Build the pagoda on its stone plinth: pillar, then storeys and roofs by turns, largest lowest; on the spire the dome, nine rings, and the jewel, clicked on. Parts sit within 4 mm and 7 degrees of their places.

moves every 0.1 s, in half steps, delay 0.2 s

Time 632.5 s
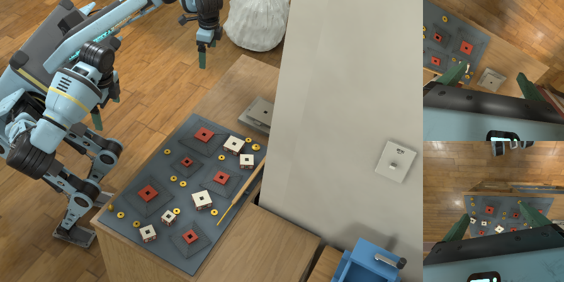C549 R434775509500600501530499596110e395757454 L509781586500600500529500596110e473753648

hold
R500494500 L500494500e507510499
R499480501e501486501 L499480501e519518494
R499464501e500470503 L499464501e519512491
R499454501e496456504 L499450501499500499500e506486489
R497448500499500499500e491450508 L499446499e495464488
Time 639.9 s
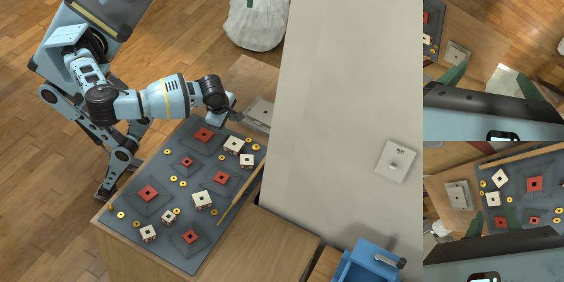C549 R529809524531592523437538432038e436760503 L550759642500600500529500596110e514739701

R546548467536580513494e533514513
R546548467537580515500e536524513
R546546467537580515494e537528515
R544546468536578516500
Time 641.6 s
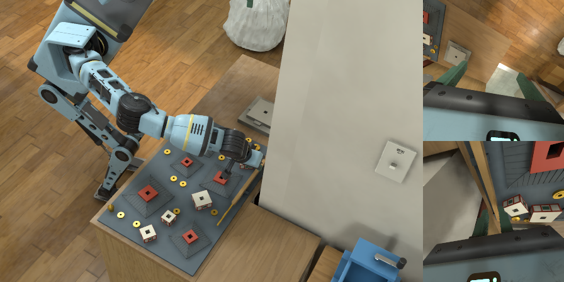C549 R549835509542586529418522553023e453775512 L550759642500600500529500596110e514739701

R500534494
R500528497
R500520500
R501510501
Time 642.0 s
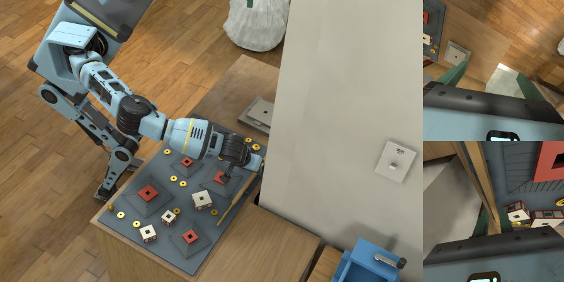C549 R549841508543586529418523553023e454779512 L550759642500600500529500596110e514739701

hold
R500502500
R500500500500500500477
R499500501
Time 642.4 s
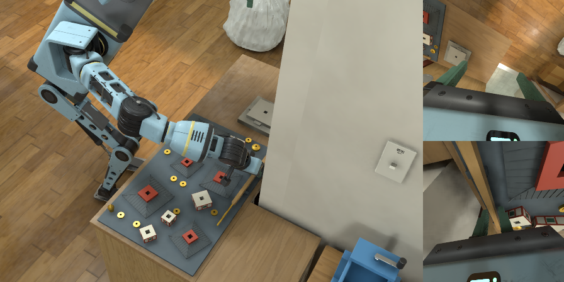C549 R550843508543586529418523553023e454779512 L550759642500600500529500596110e514739701

hold
hold
hold
hold
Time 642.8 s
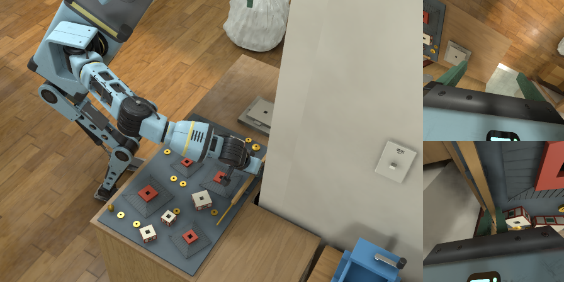C549 R550843508543585529418523553011e454779512 L550759642500600500529500596110e514739701

R499484499
R497464503499500501500
R498450515488496508500
R500448533472492517500
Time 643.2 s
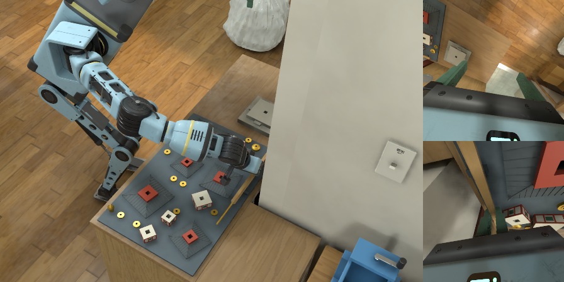C549 R549838509542586528418523552011e453777511 L550759642500600500529500596110e514739701

R504450550458488525500
R507454561446484530500
R505454565442482534500e570428585
R505452565440484535500e568440600
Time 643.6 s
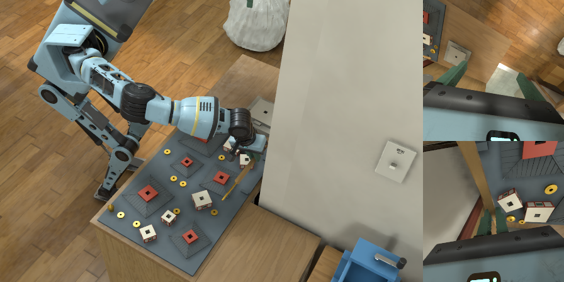C549 R550828520523597500409521535011e460763519 L550759642500600501529500596110e514739701

R506452564442484534500e569466607
R506456567442484534500e565490611
R506458567443482529500e554502605
R509460570446476524500e540500599
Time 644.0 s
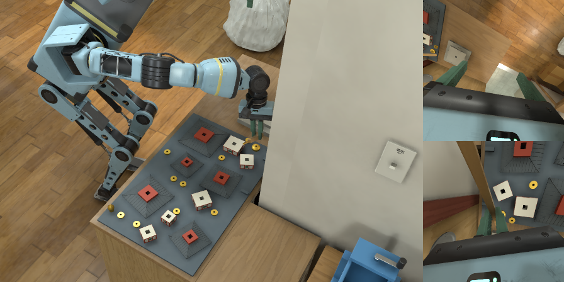C549 R551818534501591458402509517011e474755541 L550759642500600501529500596110e514739701

R517464570457460509500e517482560
R523466571466446495500e495470515
R524470572472438487500e487462498
R526472576475436487500e487462501
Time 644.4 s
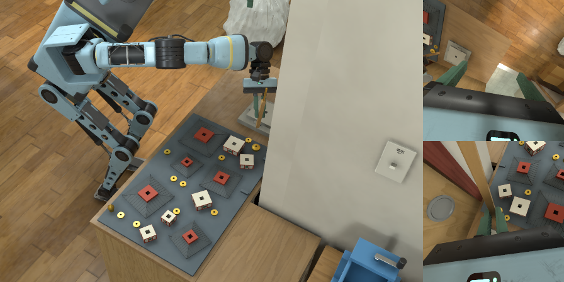C549 R554811547512575435401505488011e479752554 L550759643500600500529500596110e514739700

R525476579474438489500e490478498
R525478579474438489500e495488497
R526482576472438487500e495492494
R522486572475442487500e495498488
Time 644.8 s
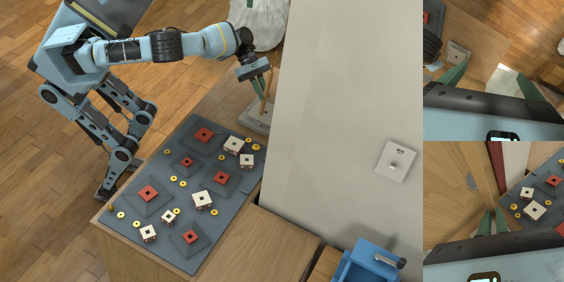C549 R560805566554557438422505437011e477746554 L550759643500600500529500596110e514739701

R515506556484458491500
R511522536490474495500
R506526519
R501518507499498499500
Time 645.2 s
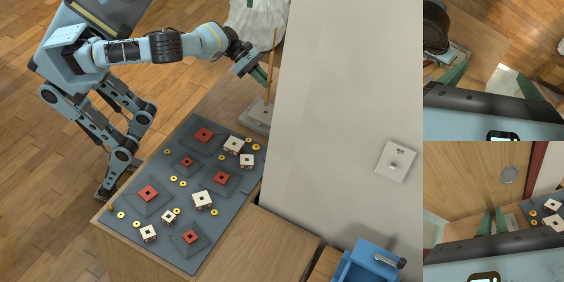C549 R563807577573547450443501418011e477747554 L550759642500600500529500596110e514739701

R500510500
R500506500500500500500
hold
hold
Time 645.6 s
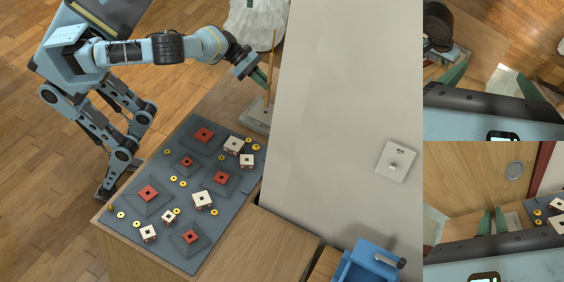C549 R563809577573547450443501418011e478749554 L550759642500600500529500596110e514739701

hold
R500510494499500501500
R503520492500500503500
R502522493500500503500
R500520497
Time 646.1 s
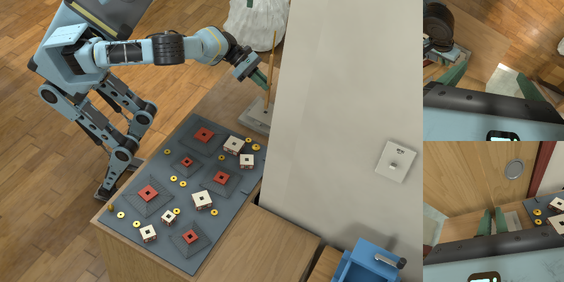C549 R564812576572547450443500418011e478750554 L550759642500600500529500596110e514739701

R500518500
R500514500
R500508500
hold
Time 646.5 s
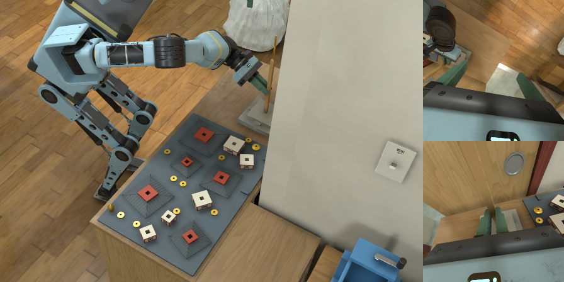C549 R563815576572548450443500418011e479752554 L550759642500600500529500596110e514739701

hold
hold
R500506500
R500512500
R500518500
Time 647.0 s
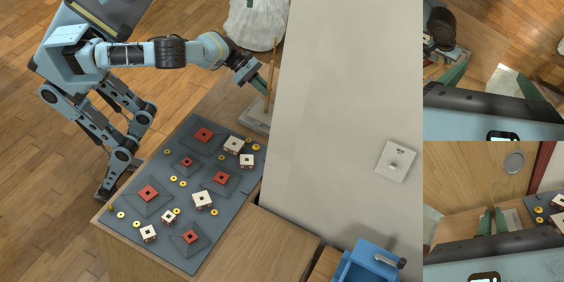C549 R563816576572548450443500418011e479753554 L550759642500600500529500596110e514739701

R500518500
R500518500
R500514500
R500508500
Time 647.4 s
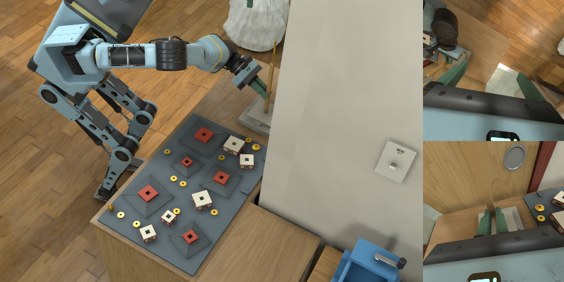C549 R563820576572548450443499418011e480756555 L550759642500600500529500596110e514739701

hold
hold
R500500500500500500510
hold
hold
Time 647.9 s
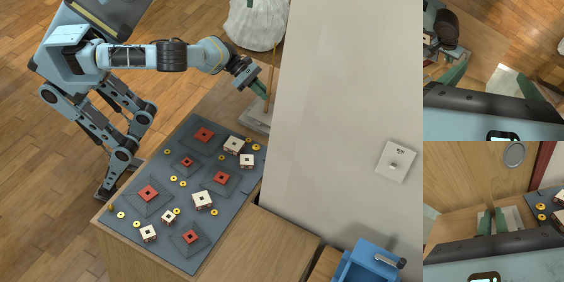C549 R564821576572548450443499418016e480756555 L550759642500600500529500596110e514739701

hold
hold
hold
hold
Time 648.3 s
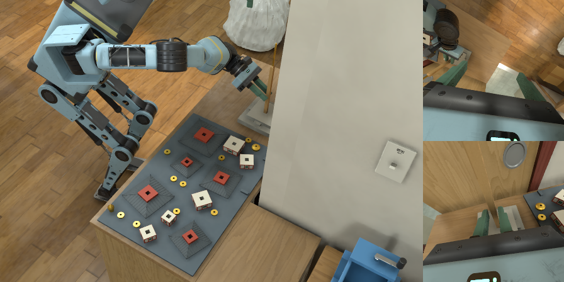C549 R564821576572548450443500418021e480756555 L550759642500600500529500596110e514739701

hold
hold
hold
hold
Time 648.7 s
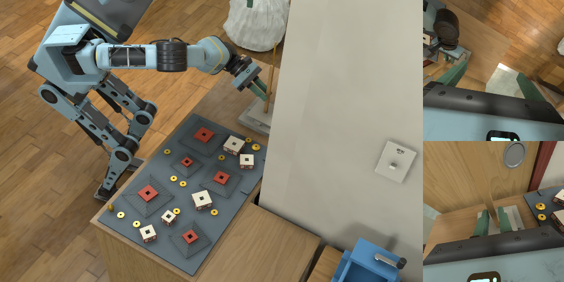C549 R564821576572548450443499418021e480756555 L550759642500600500529500596110e514739701

hold
R487496509e498490504
R471494518500500500503e497482505
R459494520
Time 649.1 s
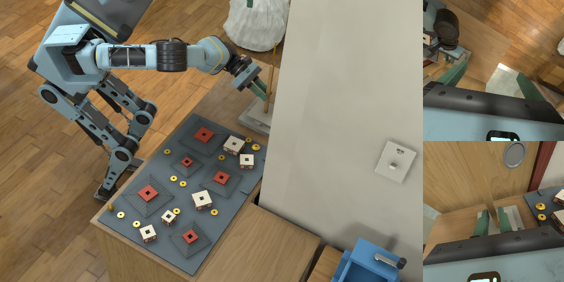C549 R562820577572548450443500418021e480755555 L550759642500600500529500596110e514739701

R451494509501500501510
R453504472505498506500
R459514430508496512513e464484424
R456520400508494515500e449494398
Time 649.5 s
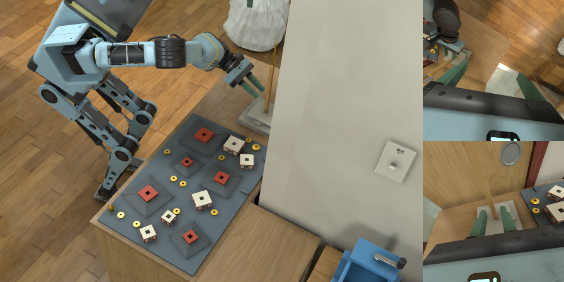C549 R554819579572549451444500417033e478752551 L550759643500600500529500596110e514739701

R451522388509494516514e433508380
R448524385510494518500e420520378
R450526387509496516510e413532385
R456530403509496513500
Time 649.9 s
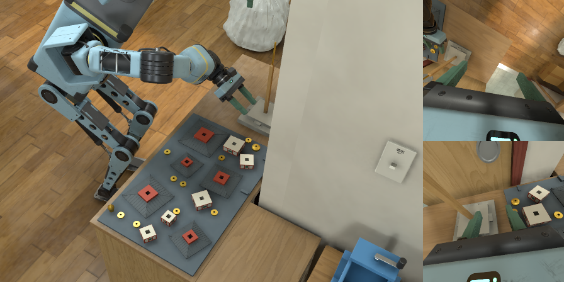C549 R543824558568560457447500415060e464753526 L550759642500600500529500596110e514739701

R465536422508496512500e436540434
R480536454e462538461
R491528478
R497518494
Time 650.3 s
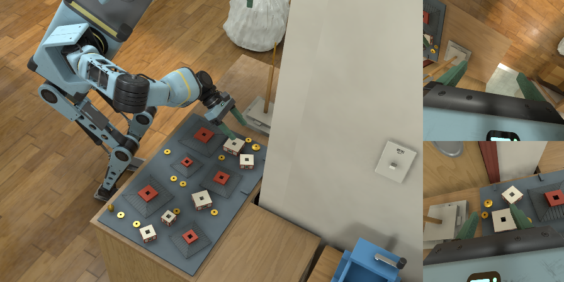C549 R534831538563568464450500413069e450761511 L550759642500600500529500596110e514739701

R500508500
R500504500
hold
hold
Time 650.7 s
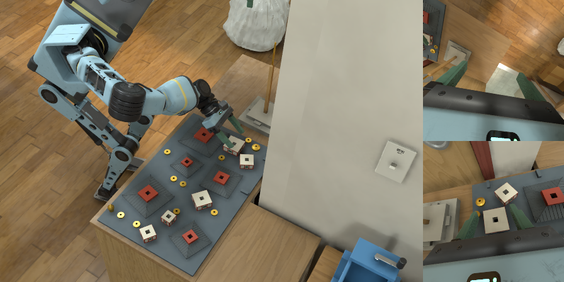C549 R534834537563568464450500413069e450762511 L550759643500600500529500596110e514739701

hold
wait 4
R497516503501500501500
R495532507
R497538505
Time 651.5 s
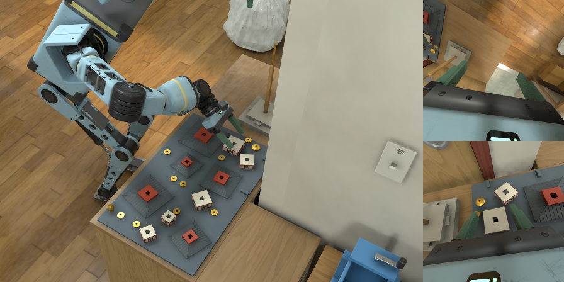C549 R534836538563569464450500413069e450763511 L550759643500600500529500596110e514739701

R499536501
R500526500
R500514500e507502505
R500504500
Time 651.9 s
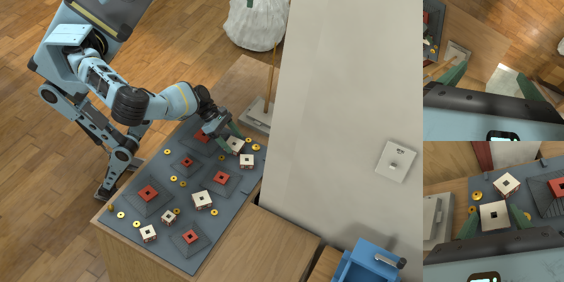C549 R533843538563569464450500413069e452768511 L550759642500600500529500596110e514739701

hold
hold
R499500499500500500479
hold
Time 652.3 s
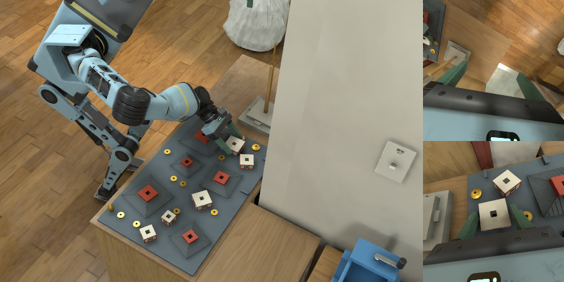C549 R533843538563569464450500413069e452767511 L550759642500600500529500596110e514739701

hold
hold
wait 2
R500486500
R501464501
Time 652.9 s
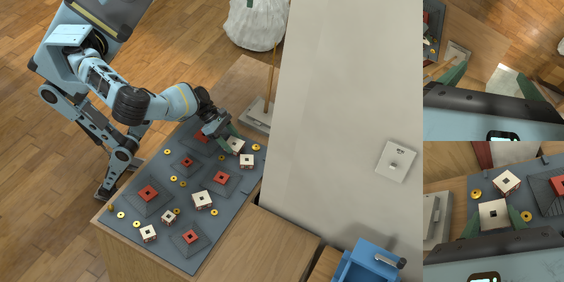C549 R533843538563569464450501413057e452767511 L550759642500600500529500596110e514739701

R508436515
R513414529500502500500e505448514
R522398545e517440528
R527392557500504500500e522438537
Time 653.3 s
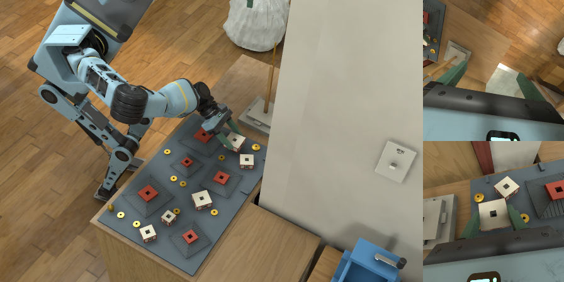C549 R534833540563569464450501414057e452760512 L550759642500600500529500596110e514739701

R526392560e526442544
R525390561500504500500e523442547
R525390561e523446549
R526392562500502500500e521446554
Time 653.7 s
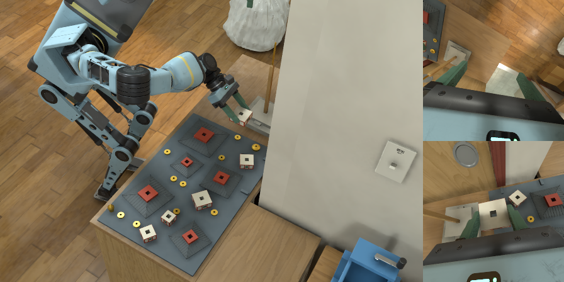C549 R540810552562569462448500415057e457747521 L550759643500600500529500596110e514739700

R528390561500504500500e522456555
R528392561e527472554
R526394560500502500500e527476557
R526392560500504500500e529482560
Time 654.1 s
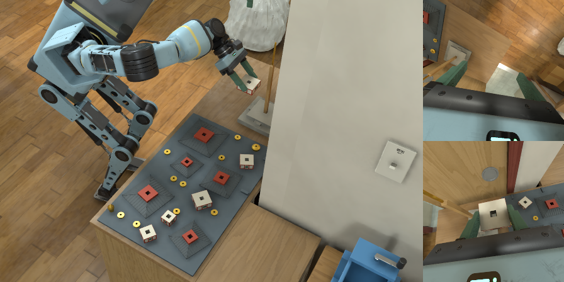C549 R546783567561569461446500416057e462738533 L550759643500600501529500596110e514739701

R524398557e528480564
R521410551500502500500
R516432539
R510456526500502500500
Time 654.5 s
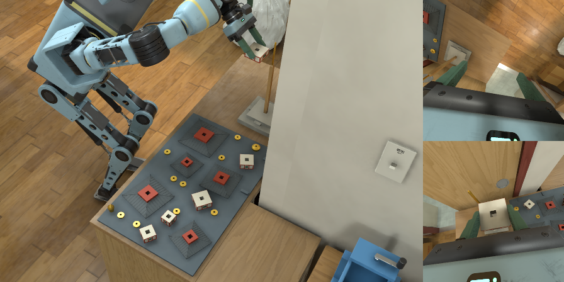C549 R551763578560569459444500417057e467733547 L550759642500600500529500596110e514739701

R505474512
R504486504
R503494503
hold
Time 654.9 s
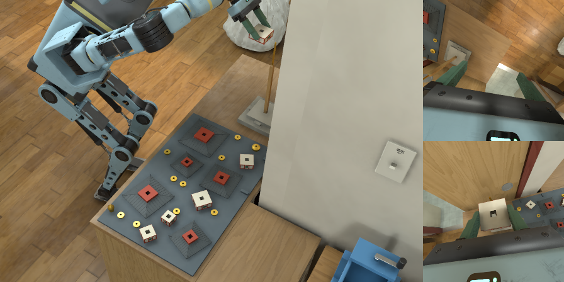C549 R553754583559569459443500418057e468731553 L550759643500600500529500596110e514739701

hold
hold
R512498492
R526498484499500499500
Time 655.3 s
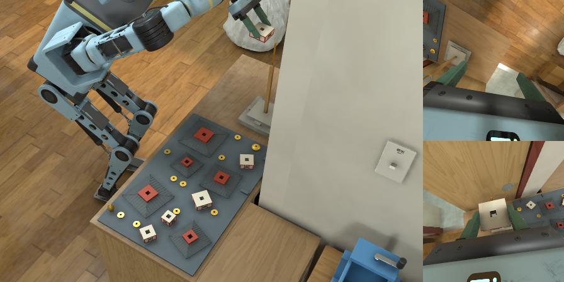C549 R553753583560569459443500418057e468731553 L550759642500600500529500596110e514739701

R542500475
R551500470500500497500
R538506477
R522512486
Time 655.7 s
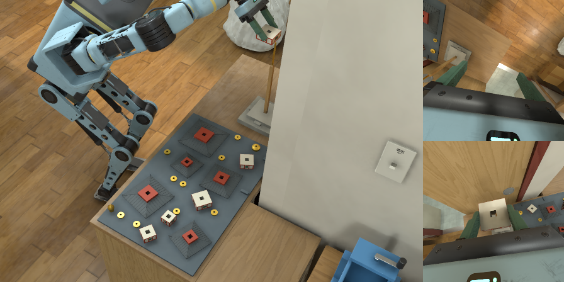C549 R563753578560568459443500418057e470733555 L550759642500600500529500596110e514739701

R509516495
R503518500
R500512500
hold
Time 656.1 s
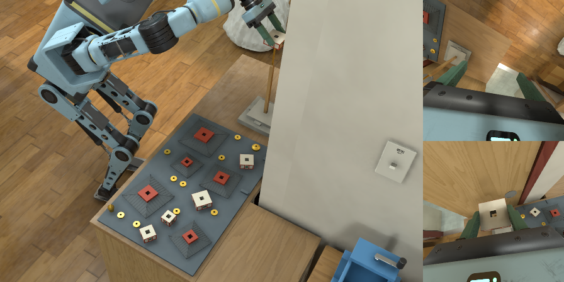C549 R565756577561568459443501418057e472735555 L550759642500600500529500596110e514739701

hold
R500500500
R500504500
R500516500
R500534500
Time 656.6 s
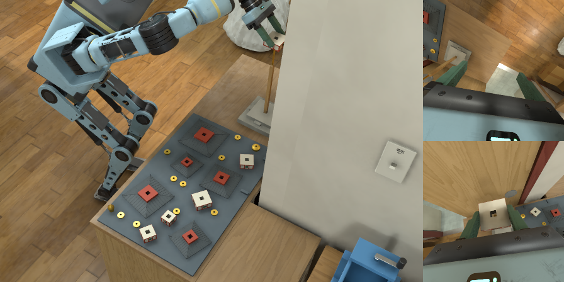C549 R565757576561568459443501418057e472736554 L550759642500600500529500596110e514739701

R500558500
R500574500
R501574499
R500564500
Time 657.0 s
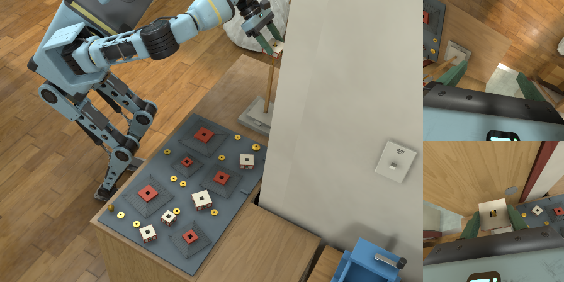C549 R565769576561568458443500418057e473740551 L550759642500600500529500596110e514739701

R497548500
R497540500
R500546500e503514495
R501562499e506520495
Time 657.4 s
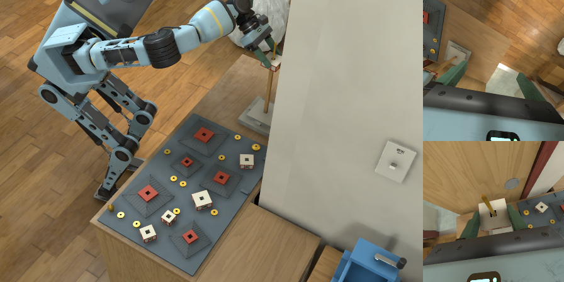C549 R564782576561568459443501418057e474745549 L550759642500600500529500596110e514739701

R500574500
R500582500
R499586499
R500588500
